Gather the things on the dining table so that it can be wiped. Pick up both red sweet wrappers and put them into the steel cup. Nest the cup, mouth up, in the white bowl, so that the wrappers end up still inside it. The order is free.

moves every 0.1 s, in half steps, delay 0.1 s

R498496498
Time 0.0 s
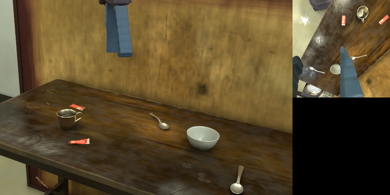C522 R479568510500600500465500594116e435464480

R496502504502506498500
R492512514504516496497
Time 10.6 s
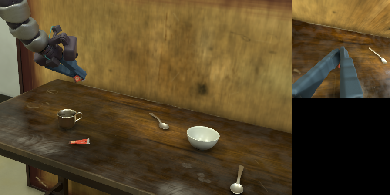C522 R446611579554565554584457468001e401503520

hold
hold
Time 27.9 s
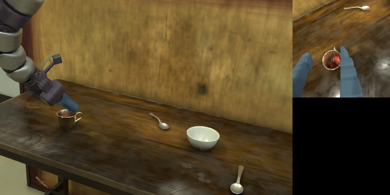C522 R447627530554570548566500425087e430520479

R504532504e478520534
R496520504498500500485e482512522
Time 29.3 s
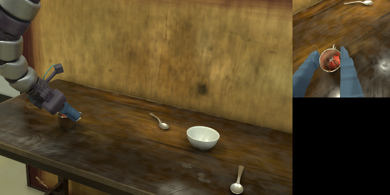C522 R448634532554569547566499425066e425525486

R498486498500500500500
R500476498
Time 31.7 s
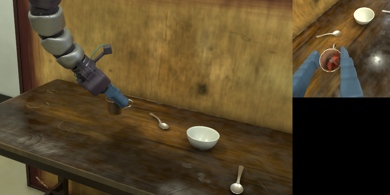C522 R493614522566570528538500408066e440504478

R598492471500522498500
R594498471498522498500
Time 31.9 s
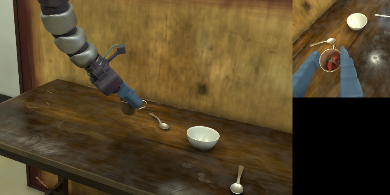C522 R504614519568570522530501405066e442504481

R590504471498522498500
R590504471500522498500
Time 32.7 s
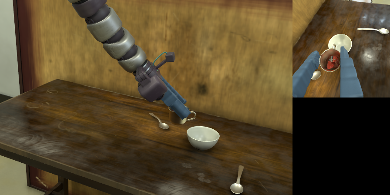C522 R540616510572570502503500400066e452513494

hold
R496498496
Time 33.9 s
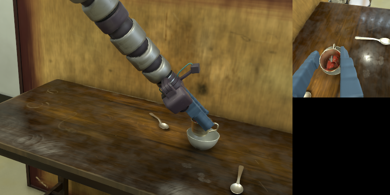C522 R558623504571570501502500400066e465524486

R502530502
R502516500
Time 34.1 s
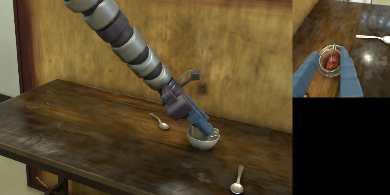C522 R559628504571570501502500400066e465530486

R498512498500498500510
R498504494500500500507
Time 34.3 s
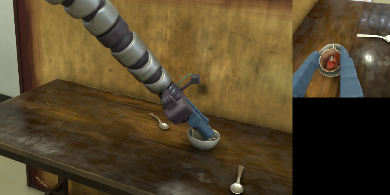C522 R560631504572570502502500400066e465533486

R498496492
hold
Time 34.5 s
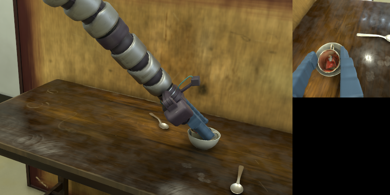C522 R559632504572570502503500400075e465534485

hold
hold
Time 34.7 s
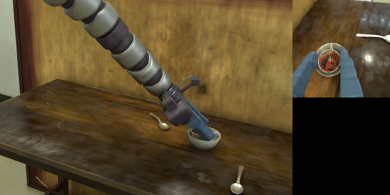C522 R560631503572570502502500400073e465533485

hold
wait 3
R496496496
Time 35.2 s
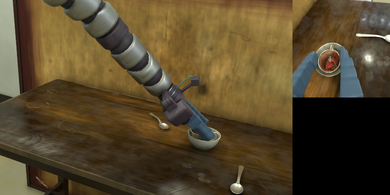C522 R560631503572570502502500400073e465534485

hold
hold
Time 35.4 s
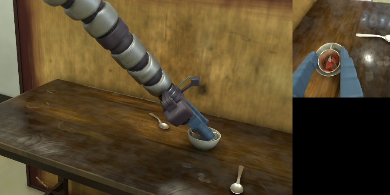C522 R559631503572570502502500400073e465533485

hold
R496484498
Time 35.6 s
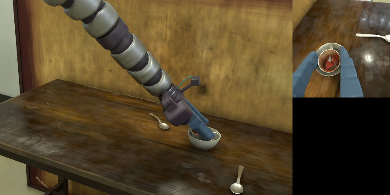C522 R559631503572570502502500400073e465533485

R496468498
R494450498
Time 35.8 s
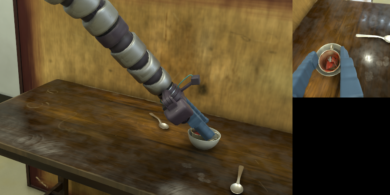C522 R559630503572569502503500400073e465532485

R492434496500500500507
R474424498500500502500
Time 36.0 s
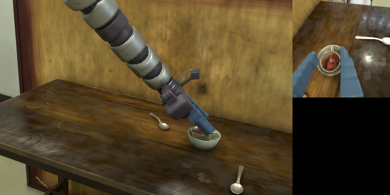C522 R559624503572569502503500400073e465528486

R452426494500500504515
R436426496500502506500
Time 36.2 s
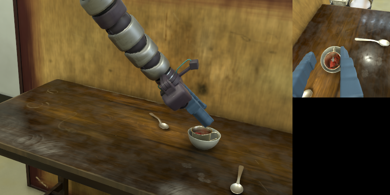C522 R556616503572569503504500400083e464519486

R422436493498504506508e462414498
R420444489498502508500e462424488
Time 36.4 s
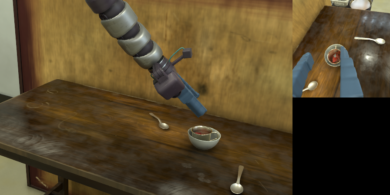C522 R551611503571570504504501400088e461508486

R422448495
R450458494498504504500
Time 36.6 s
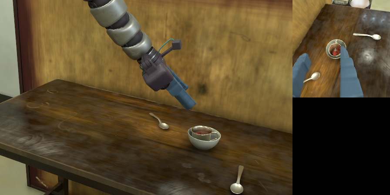C522 R540603503570572504504501400096e456500483

R468474494
R486484490496504504500
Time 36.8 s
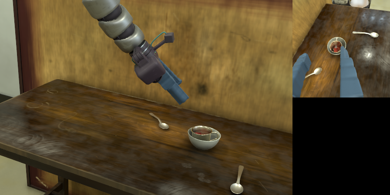C522 R535600503569572504504501400096e453495481

R496494492498502504503
hold
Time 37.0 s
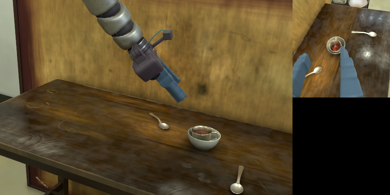C522 R534599503568573502503500400096e453492482

R498496494
hold
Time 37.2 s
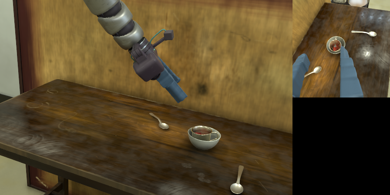C522 R534599502568573502503500400099e453492482

R498496498
hold
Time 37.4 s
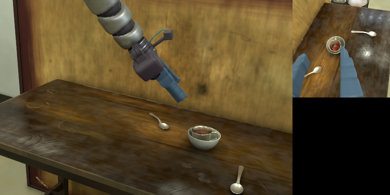C522 R534599502568573502503500400099e453492481

hold
hold
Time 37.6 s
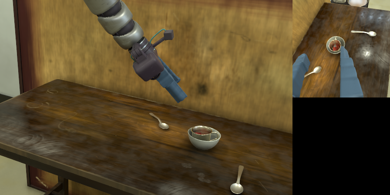C522 R534599502568574502503500400099e453492482

hold
hold
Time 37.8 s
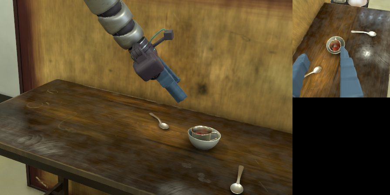C522 R534599502568574502503500400099e453492482

hold
hold
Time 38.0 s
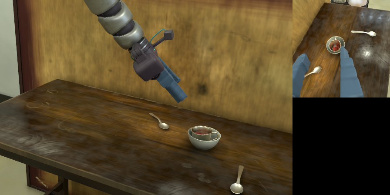C522 R534599502568574502503500400099e453492482

hold
hold
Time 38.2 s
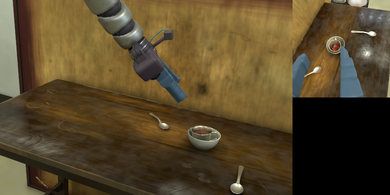C522 R534599502568574502503500400099e453492482

done
